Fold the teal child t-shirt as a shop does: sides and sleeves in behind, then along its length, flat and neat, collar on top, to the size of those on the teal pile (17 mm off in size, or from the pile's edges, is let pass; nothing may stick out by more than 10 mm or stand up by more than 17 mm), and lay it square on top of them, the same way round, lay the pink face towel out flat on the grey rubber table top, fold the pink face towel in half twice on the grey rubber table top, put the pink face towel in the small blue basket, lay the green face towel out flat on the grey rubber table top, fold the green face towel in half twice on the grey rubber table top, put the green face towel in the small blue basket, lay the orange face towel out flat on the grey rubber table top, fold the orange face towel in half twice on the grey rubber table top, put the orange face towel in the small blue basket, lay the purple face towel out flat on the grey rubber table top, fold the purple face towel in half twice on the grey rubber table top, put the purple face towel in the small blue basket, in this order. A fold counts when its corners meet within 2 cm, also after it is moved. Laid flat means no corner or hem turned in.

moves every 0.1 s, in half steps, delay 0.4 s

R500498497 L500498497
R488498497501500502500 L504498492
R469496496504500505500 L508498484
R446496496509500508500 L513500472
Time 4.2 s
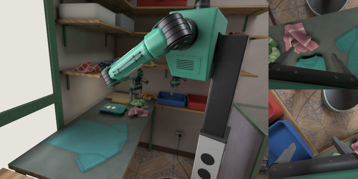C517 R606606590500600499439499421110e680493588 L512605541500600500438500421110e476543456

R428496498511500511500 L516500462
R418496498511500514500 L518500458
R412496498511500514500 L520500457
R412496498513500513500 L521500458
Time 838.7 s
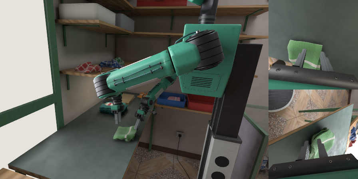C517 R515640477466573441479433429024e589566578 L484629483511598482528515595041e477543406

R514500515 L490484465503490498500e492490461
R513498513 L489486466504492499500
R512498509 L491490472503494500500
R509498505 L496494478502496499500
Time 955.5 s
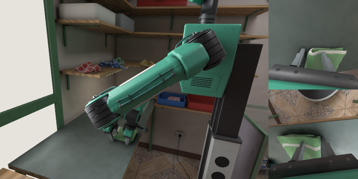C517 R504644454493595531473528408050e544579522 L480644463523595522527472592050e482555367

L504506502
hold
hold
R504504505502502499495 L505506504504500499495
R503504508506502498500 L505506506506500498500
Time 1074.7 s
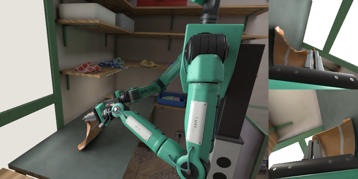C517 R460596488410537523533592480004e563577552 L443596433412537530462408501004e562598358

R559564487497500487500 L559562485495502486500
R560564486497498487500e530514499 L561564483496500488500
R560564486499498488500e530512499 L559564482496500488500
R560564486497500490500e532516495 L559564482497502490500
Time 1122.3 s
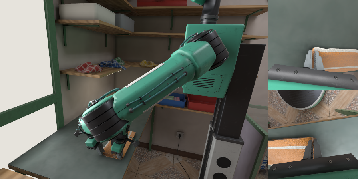C517 R494646418501598521472520406004e531566488 L467644425528595513528479594007e488549344

R500492500488500507520
R502482499488500507500 L504502502
R503476500492500506504 L506500501
R503478500
R501484502497500502500
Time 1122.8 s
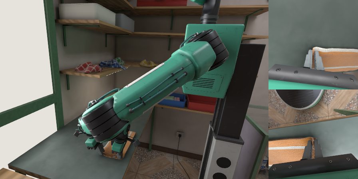C517 R493645418499598518472517406018e531566490 L467644425528595513528479594007e488549344

R503490500
hold
hold
hold
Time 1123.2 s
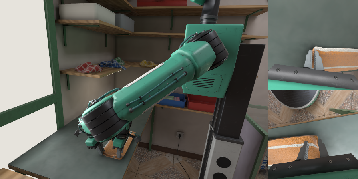C517 R493641418495599513472511405028e530567495 L467644425528595513528479594006e488549344

R504498505 L506504505 B500502500
R507498509 L510504510 B501504500
R510500513 L514502512 B502506500
R512500516 L515504516500500500504 B503509500
R513500520 L518506519 B503511500
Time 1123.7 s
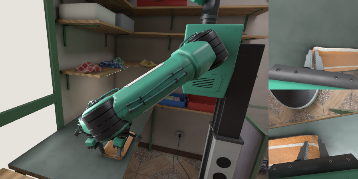C517 R494641418495599512472510405028e530567496 L467644425528595513528479594006e488549344

R516498521 L520504520 B504512500
R518498524e500500526 L523504523 B504513500
R518498526 L522504526 B504514500
R517500525 L522504526 B504514500
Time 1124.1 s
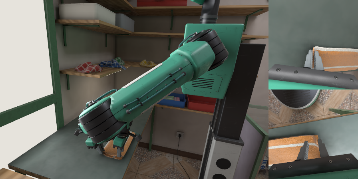C517 R494641418495599512472510405028e529567497 L467644425528595513528479594005e486550343

R517498522 L521504524 B504514500
R517498522 L519504521 B503513500
R515498519 L518504519 B503511500
R512498516 L517504515 B502508500
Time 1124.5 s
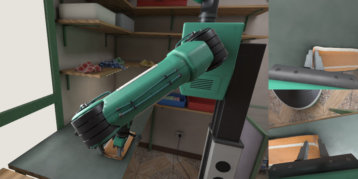C517 R494641418495599512472510405028e526568498 L467644425528595513528479594005e483551341

R510498513 L513504510 B502506500
R506498508 L509504505
L507504502
R502500503
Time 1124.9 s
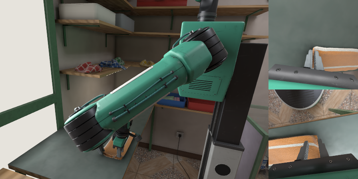C517 R493641418495599512472510405028e524569499 L467644425528595513528478594006e479552338

hold
hold
hold
R500498497503500498497 L501498502500500500500
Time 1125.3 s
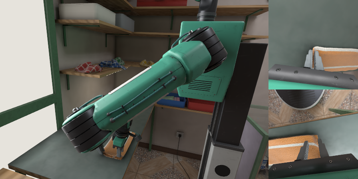C517 R493641418495599512472510405028e524569499 L467644425528595513528479594006e478553338

R499498493506500495494
R497500490509500495500
R496500488512500493500 L503502498500500500504
R498502491512500493500
R501504494509502495500
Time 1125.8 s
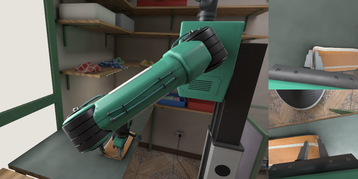C517 R494641418495599512472511405027e524569498 L467644425528595513528479594005e478553338

R502508499506502498500
R503512500504500499497
R503514500502498499497
R503510500500500500500
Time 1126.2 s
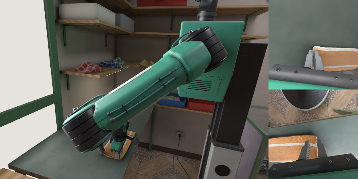C517 R493641415501598521472521406022e522568490 L467643426528595514528478593005e478553338

R501504502
hold
hold
hold
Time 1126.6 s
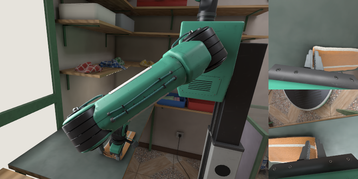C517 R492644415502597525473524407019e523569487 L467643426528595514528478594005e478553338

hold
R503504500
R503510500
R503506500500498500500
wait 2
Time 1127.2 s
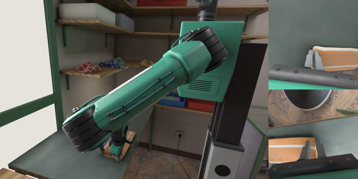C517 R492645415502597525472524407019e523569487 L467643426528595514528478594005e478553338

hold
R501500502
R502502503
R502504503
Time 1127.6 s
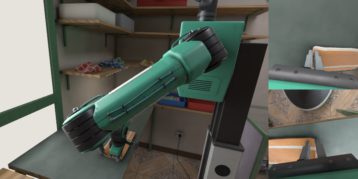C517 R492646415502597525473524407019e523569486 L467643426528595514528478594005e478553338

hold
hold
hold
R502504503
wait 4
R502504503497500502500
R502504503494500502500
R502504503494500502500
R502502503494500502500
hold
R502504503
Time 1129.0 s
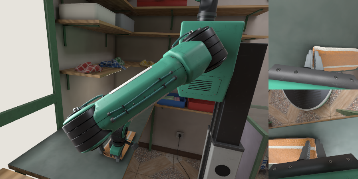C517 R492646415501597523473523406019e523569487 L467643426528595514528478594005e478553338

hold
hold
hold
R502504503503500500500
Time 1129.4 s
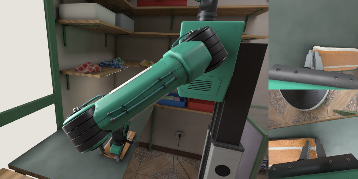C517 R492646415500598519473519406019e524570490 L467643426528595514528478594005e478553338

R504504505506500498500
R505504506508500497496
R503504508509500498500
R503504508507500499496
R503504508508500497500
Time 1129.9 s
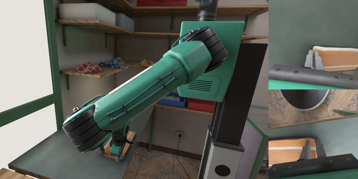C517 R492646415500598520473519406019e524570489 L467643426528595514528478594005e478553338

R503504508506500498500
hold
hold
R505504506
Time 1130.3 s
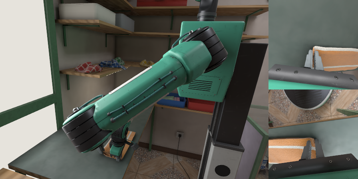C517 R493646415501597525473524407013e523570487 L467643426528595514528478594005e478553338

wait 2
R503502508502500499497
hold
R503504508502500499497
R503504508
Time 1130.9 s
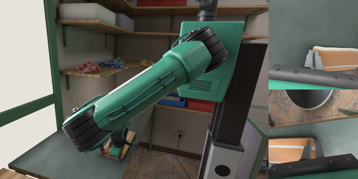C517 R493646415502596527473526407012e523569485 L467643426528595514528478594005e478553338

R505504506
hold
hold
R505504506500500500496
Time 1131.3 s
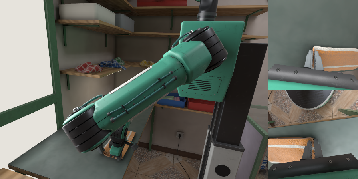C517 R493646416503596527473527408008e523569486 L467643426528595514528478594005e478553338

hold
R501500502500500500505 L501498502500500500500
R502500499
L502500499
R503498500
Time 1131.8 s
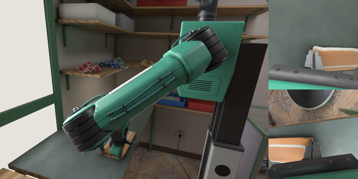C517 R493646417502596528473528408003e523569486 L467643426528595514528478594005e478553338

hold
R501498502498500501505
R502496499496500501500
R502492499491500502517
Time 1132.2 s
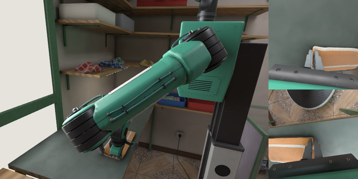C517 R493646417502596528473528408007e523569486 L467643426529595514528478593005e478553338

R502492499485502504500
R503490500479502506505
R504494502481500505500
R503502500488500504500
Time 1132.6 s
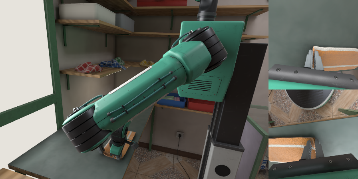C517 R493645416502597526473526407022e523569487 L467643426529595514528478593005e478553338

R503508500494500502500
R503510500
hold
R501502502
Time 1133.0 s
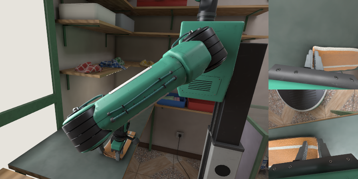C517 R493644417499599514472514405034e525571495 L467643426529595514528478593005e478553338

hold
hold
hold
hold
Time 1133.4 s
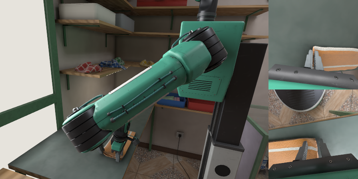C517 R493646416498599512472511405034e526572496 L467643426529595514528478593005e478553338

hold
R502500503
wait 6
R504502502
hold
R501500502
hold
hold
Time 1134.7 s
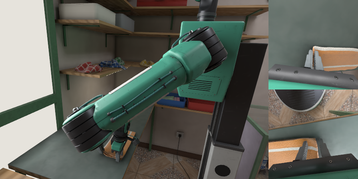C517 R493646417499599512472511405034e526572496 L467643426529595514528478593005e478553338

R502500503498500501500
R504500505
R503500508
R503500508
R503500508
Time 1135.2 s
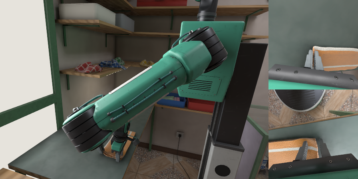C517 R493646417498599512472511405034e526572496 L467643426529595514528478593005e478553338

R505500506
R505500506
hold
hold
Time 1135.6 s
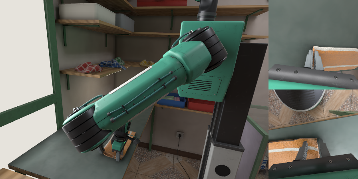C517 R493646418498599511472510405033e526572497 L467643426529595514528478593005e478553338

R502500503
hold
hold
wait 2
R502502503
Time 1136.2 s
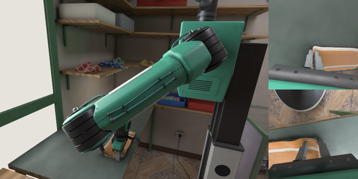C517 R493646418498599511472510405034e526572498 L467643426529595514528478593005e478553338

R502504503
hold
R502504503
hold
R502504503
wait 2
R502504503500500500497
R504504505503500500500
R504504505503500500495
R504506505502500499500
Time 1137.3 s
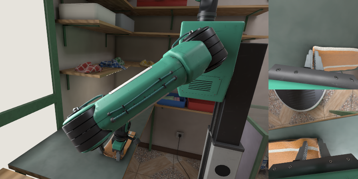C517 R493646418498599511472510405033e526572498 L467643426529595514528478593005e478553338

R504504505502500499496
R504504505504500499500
R504504505504500499495
hold
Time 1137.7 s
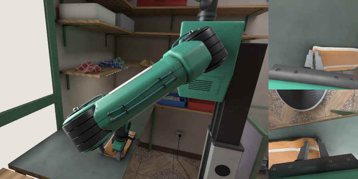C517 R494647419498599513472512405027e526572498 L467643426529595514528478593005e478553338

R503504508502500499500
hold
hold
hold
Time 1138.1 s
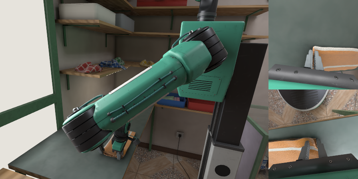C517 R494646419499599516472515405022e526572496 L467643426529595514528478593005e478553338

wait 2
R504504505500500500500
R502504506492500503500
R503504508485500504497
R503504508482500506500
R503506508482500506497
R503506508482500506500
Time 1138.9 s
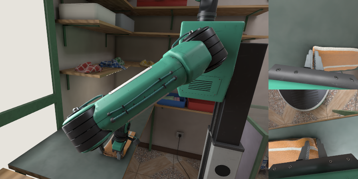C517 R494646420500599516472515405022e526572497 L467643426529595514528478593005e478553338

R503506508482500506497
R503508508482500504500
R503508508482500504497
R503508508482500506500
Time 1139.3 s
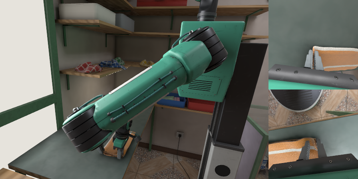C517 R494646420496600505472503404021e529573504 L467643426529595514528478593005e478553338

R502508506484500505500
hold
R501498502500500500500
hold
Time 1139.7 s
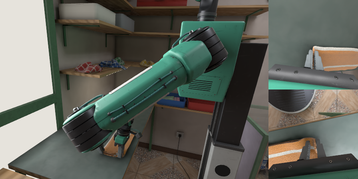C517 R494646420492599491472489405019e533575512 L467643426528595514528478593005e478553338

hold
hold
hold
R501502502500500500503
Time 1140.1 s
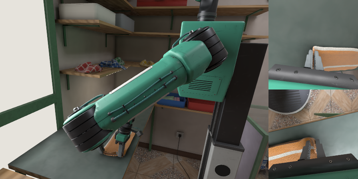C517 R494645420490598482472480406017e535576515 L467643426528595514528478593005e478553338

R501502502503500500500
R502502503507500499500
R502502503510500497500
R502502506513502497505
R502502506515502496500
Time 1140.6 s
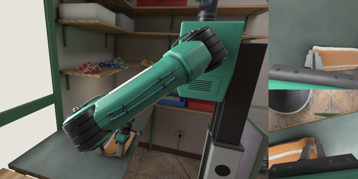C517 R494645420490598483472481406019e535576515 L467643426529595514528478593005e478553338

R504502505514500495503
R504502505512500496500
R502502506513500497500
R504502505510500497500
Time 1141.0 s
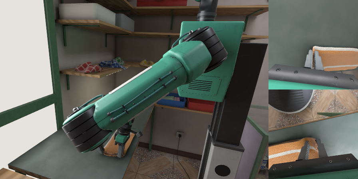C517 R494645421491599490472487405024e533575512 L467643426529595514528478593005e478553338

R502500503
hold
hold
R504500505504500502493
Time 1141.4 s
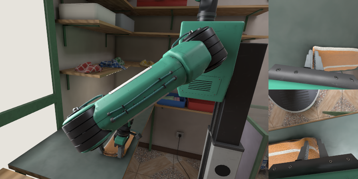C517 R494646421494600499471498404026e531574508 L467643426529595514528478593005e478553338

R503500508510498503500
R502500506513498500495
R502500506513500497493
R504500505515500496495
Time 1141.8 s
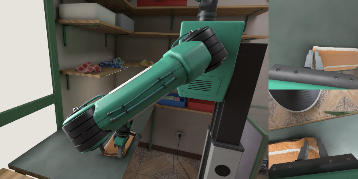C517 R494646421495600501471500404026e530574507 L467643426529595514528478593005e478553338

R505500506516500495495
R505498509518500494500
R505498509516500495500
R504498505510500497500
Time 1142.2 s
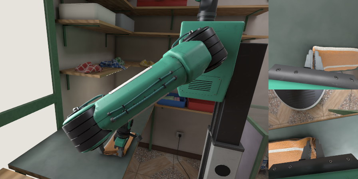C517 R495646423495599510472508404013e529573504 L467643426529595514528478593005e478553338

hold
R503498500
R503498500500500500497
hold
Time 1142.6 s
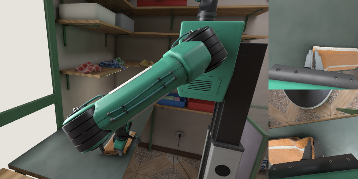C517 R495646424499598522473521406007e527572498 L467643426529595514528478593005e478553338

hold
hold
R503500500500500500497
R503500500500500500504
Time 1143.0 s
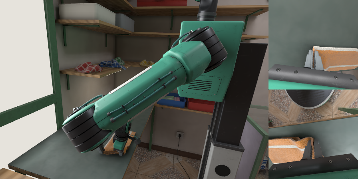C517 R495646424500597524473523406005e526572497 L467643426529595514528478593005e478553338

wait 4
R502496499498500501500
R501496494496500501500
R500496490492502503500
R499498488490502503500
R498500491490500503500
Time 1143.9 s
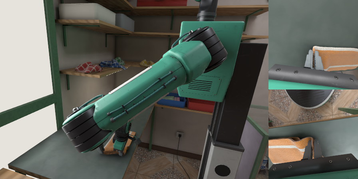C517 R495646424499597524473523406005e526572497 L467643426529595514528478593005e478553338

R498500494492500503500
hold
hold
hold
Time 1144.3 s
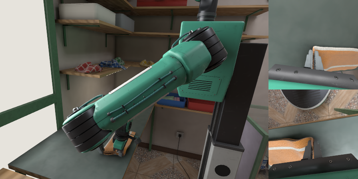C517 R494645422498598518472516405005e527573498 L467643426529595514528478593005e478553338

R500500497490500500510
R501500494481500502508e505502526
R502500496486500501500
hold
hold
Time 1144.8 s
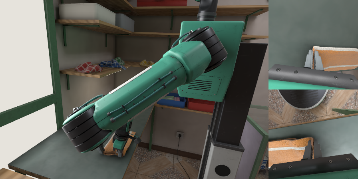C517 R494645421497599516472514405005e528573499 L467643426529595514528478593005e478553338

hold
hold
hold
R501500502
